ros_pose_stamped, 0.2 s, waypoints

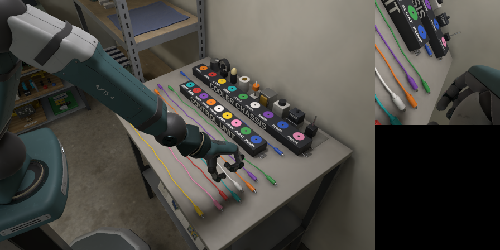R 571 -188 945, 10 -41 -91, 99 15 4, 10, tips 18 29 106, 17 65 108, 6 43 74. Base. Camera 349 -540 1537, 23 69 -69, 92 -38 -8
pose: {position: {x: 0.5713, y: -0.1877, z: 0.9446}, orientation: {x: 0.641, y: 0.737, z: -0.125, w: 0.173}}
gripper: {position: 0.0102}
thumb: {thumb_x: 0.0176, thumb_y: 0.0290, thumb_z: 0.1063}
index: {index_x: 0.0175, index_y: 0.0651, index_z: 0.1076}
middle: {middle_x: 0.0062, middle_y: 0.0434, middle_z: 0.0744}
base: {forward: 0.0000, left: 0.0000, turn_left: 0.000}

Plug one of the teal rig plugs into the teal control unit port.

pose: {position: {x: 0.5764, y: -0.1963, z: 0.9196}, orientation: {x: 0.640, y: 0.736, z: -0.129, w: 0.178}}
gripper: {position: 0.0103}
thumb: {thumb_x: 0.0173, thumb_y: 0.0292, thumb_z: 0.1063}
index: {index_x: 0.0175, index_y: 0.0659, index_z: 0.1076}
middle: {middle_x: 0.0062, middle_y: 0.0433, middle_z: 0.0750}
base: {forward: 0.0001, left: 0.0000, turn_left: 0.000}
